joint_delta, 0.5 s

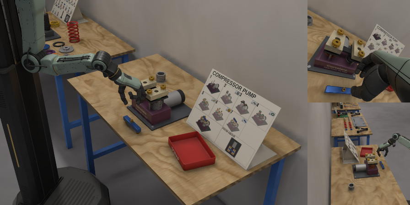R joints 0 -15 119 18 -71 -30, 453 76 157, 1 0 -100, 88 48 1, 37, tips 19 28 148, 31 85 150, 8 85 150, -14 48 80. Torso joints 829. Base. Camera 1029 -1315 1103, -27 80 -54, 95 31 -1

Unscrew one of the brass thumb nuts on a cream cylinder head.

R330559568261408887501t500500500m500500500r500500500 B500500500
